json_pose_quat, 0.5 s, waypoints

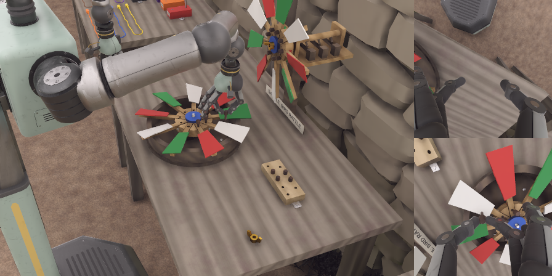R 591 -116 154, -5 2 -100, -90 43 5, 9, tips 0 -15 144, 23 78 145, 0 12 146, -23 82 144. L 362 322 142, 1 -6 -100, -24 97 -6, 65, tips 0 42 145, 23 -103 129, 0 -41 146, -23 -102 129. Base. Camera -103 -1148 1049, 40 66 -63, 86 -51 1
{"right": {"position": [0.591, -0.116, 0.154], "rotation": [0.017, 0.535, -0.845, -0.021], "gripper": 0.009, "thumb": [0.000, -0.015, 0.144], "index": [0.023, 0.078, 0.145], "middle": [0.000, 0.012, 0.146], "ring": [-0.023, 0.082, 0.144]}, "left": {"position": [0.362, 0.322, 0.142], "rotation": [0.001, 0.121, -0.992, 0.032], "gripper": 0.065, "thumb": [0.000, 0.042, 0.145], "index": [0.023, -0.103, 0.129], "middle": [0.000, -0.041, 0.146], "ring": [-0.023, -0.102, 0.129]}, "base": [0.000, 0.000, 0.000]}

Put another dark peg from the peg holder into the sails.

{"right": {"position": [0.556, 0.015, 0.159], "rotation": [0.017, 0.601, -0.799, -0.022], "gripper": 0.000, "thumb": [0.000, -0.008, 0.142], "middle": [0.000, 0.000, 0.142], "ring": [-0.023, 0.080, 0.145]}, "left": {"rotation": [0.000, 0.117, -0.993, 0.031], "gripper": 0.066, "ring": [-0.023, -0.102, 0.130]}}
